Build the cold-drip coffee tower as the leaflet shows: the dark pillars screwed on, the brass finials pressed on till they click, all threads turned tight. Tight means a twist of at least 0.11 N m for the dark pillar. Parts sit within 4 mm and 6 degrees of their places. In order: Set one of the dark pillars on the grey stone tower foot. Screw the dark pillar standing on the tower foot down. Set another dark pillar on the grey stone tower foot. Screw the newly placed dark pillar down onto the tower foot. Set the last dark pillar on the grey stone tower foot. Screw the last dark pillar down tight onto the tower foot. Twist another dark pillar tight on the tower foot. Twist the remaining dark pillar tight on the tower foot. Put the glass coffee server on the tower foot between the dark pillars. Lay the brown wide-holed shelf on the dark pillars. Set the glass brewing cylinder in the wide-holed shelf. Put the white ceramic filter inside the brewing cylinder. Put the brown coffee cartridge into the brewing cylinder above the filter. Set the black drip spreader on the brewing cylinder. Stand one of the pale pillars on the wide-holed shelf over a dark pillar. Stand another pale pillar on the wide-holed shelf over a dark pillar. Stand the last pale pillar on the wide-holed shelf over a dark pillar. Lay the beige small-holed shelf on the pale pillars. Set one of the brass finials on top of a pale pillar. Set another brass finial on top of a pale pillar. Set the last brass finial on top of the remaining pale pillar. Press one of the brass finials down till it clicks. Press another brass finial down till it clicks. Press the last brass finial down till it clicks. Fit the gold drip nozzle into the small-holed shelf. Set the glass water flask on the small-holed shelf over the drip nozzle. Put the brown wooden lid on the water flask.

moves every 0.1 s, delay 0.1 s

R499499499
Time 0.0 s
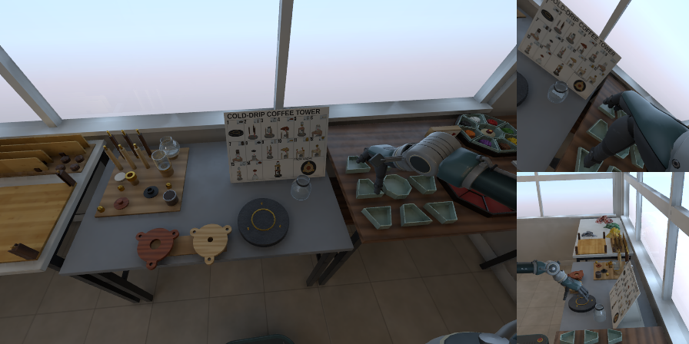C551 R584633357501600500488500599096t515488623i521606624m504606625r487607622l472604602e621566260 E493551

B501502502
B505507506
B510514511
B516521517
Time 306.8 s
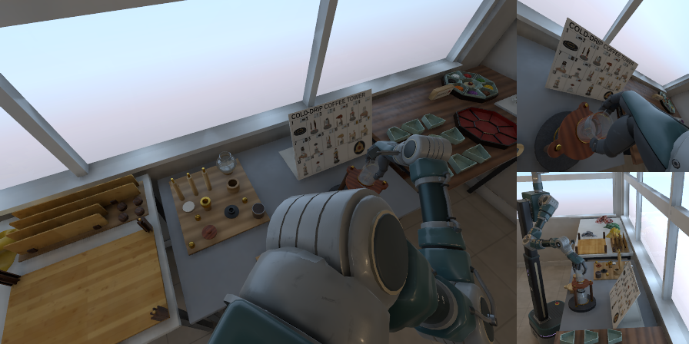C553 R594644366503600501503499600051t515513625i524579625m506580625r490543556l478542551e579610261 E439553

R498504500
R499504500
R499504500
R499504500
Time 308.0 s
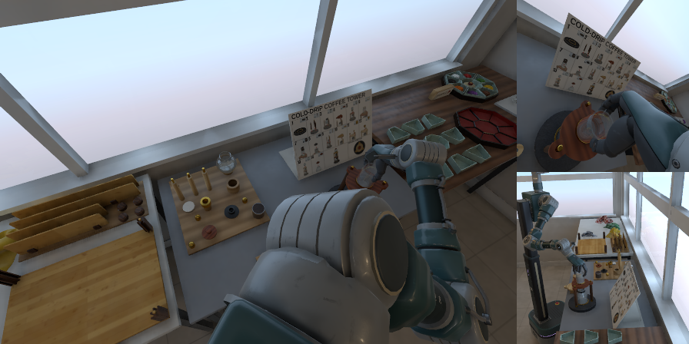C553 R594647366503600501503499600051t515513625i524579625m506580625r490543556l478542551e578611261 E439553

hold
R498500500t502518497i498491499m500491498
Rt501508499i499496500m500496499
Rt500499500i500501500m500501500
Rt500499500
Rt500499500i500502500m500502500
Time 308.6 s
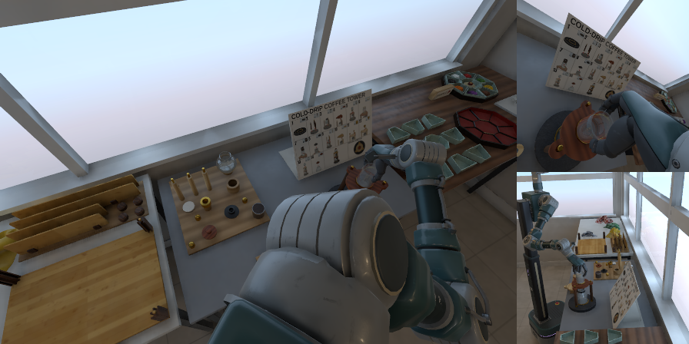C553 R594647366503600501503499600054t515511624i524580625m506581625r490543556l478542551e578611261 E439553

Rt500498500i500502500m500502500
Rt500496500i500505500m500505500
Rt500495500i500505500m500505500r500499502l500498504
Rt500497500r500498506l500499503
Rr500498505l501498506
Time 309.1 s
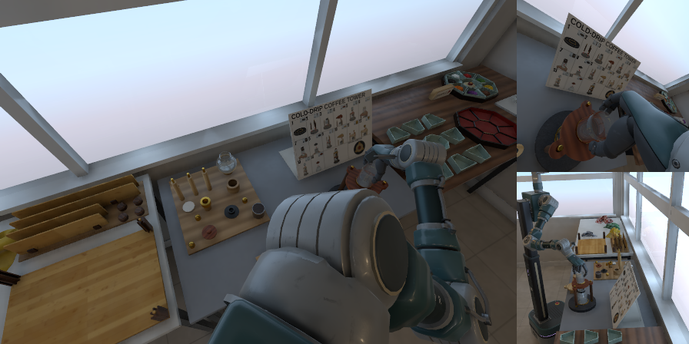C553 R594647366503600501503499600062t515508624i524585625m506585626r490543556l478541552e578611261 E439553

R499498500r500498504l501499504
R499492500r500498503l501499504
R498484500r500499503
R487481495l500500502
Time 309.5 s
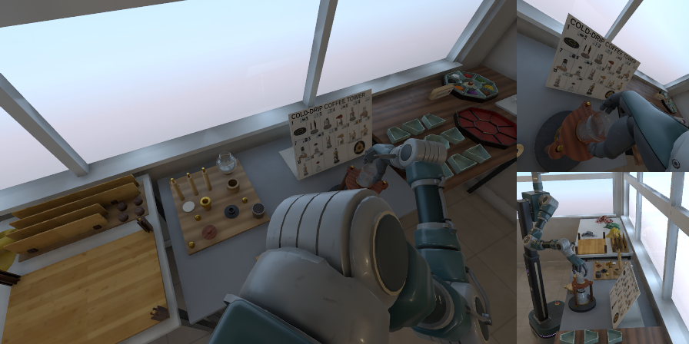C553 R594646366503600501503499600065t515506624i524586625m506587625r490540562l479539558e578611261 E439553

R472484490r500500502
R458493487499499500500
R449503488r500501501
R446511490r500501501
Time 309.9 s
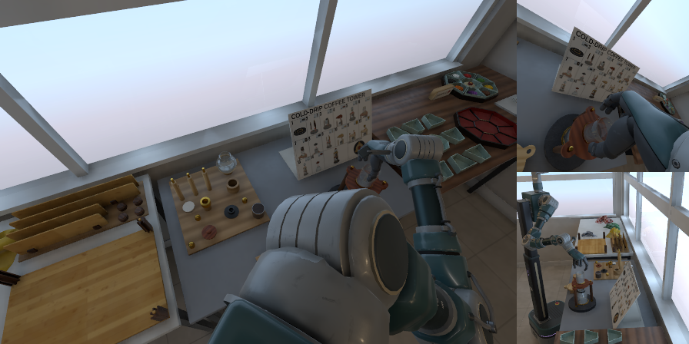C553 R584640363504600501502499600065t515506624i524586625m506587625r490539565l478539560e577611258 E439553

R445513491500499500500
R445514492500498500500
R446515493
R446516494500499501500
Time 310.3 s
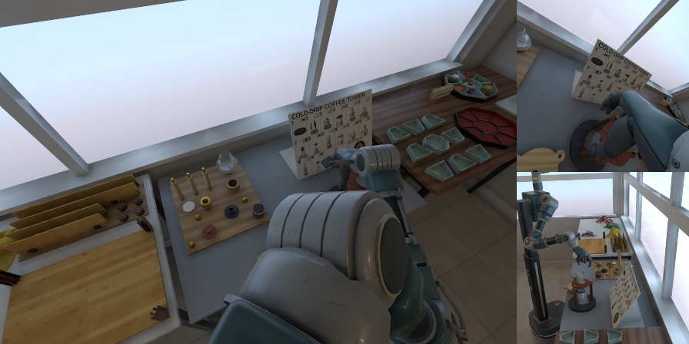C553 R562646359504600501501499600065t515506624i524586625m506587625r490540566l478539560e569618254 E439553

R446516495500498501500
R446517495
R446517496
R446518497500499500500e489507508
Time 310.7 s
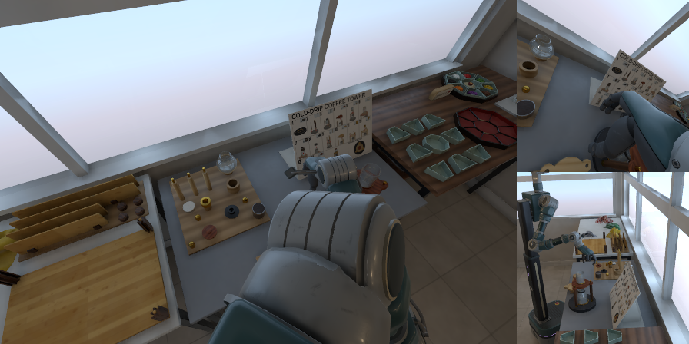C553 R540653357503600501499499600065t515506624i524586625m506587625r490540566l478539560e558625254 E439553

R447517497500498500500e507499515
R449518497e513497522
R448518498500498501500e509499527
R447518499e505499533
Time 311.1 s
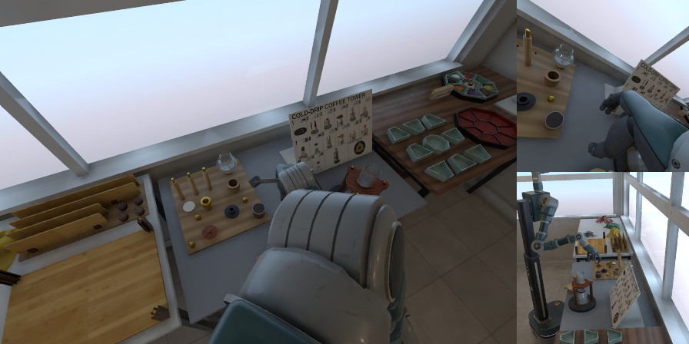C553 R518660356503600501497499600065t515506624i524586625m506587625r490540566l478539560e557627259 E439553

R447518499e496503534
R448518499500499500500e480510526
R447518500500498500500e468514518
R447518500500498501500e467512520
